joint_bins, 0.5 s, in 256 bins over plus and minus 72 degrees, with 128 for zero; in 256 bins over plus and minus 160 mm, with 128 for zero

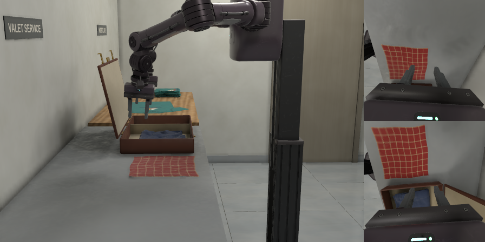R joints 89 27 -106 88 -66 -3 59, 524 -84 263, 9 9 -99, 100 3 9, 50. L joints 89 48 -107 95 -63 -1 48, 516 211 261, 9 -14 -99, 100 3 9, 51. Torso joints 937. Base. Camera 337 1761 571, 1 -98 -21, -100 -1 0

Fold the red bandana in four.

128 128 128 128 128 128 128 116 128 128 128 128 128 128 128 117 128 134 150 128
